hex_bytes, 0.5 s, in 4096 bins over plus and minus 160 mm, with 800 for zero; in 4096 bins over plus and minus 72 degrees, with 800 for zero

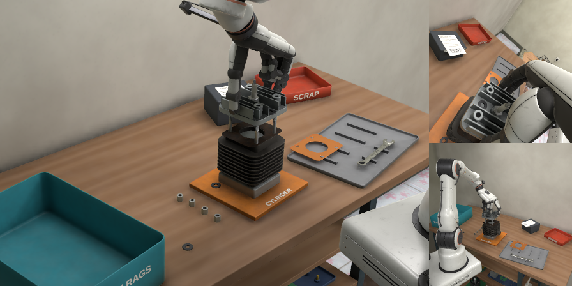R 101 668 1399, -1 100 -1, 67 1 74, 106, tips 21 4 177, 34 131 178, 9 131 178, -14 59 81, -31 59 73. Base. Camera 904, 1 49 87, 100 -2 0

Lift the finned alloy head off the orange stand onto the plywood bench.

7FF7FC7AE80080080054C8008008008008008008008008007F58167F17FB80C7F9800800800
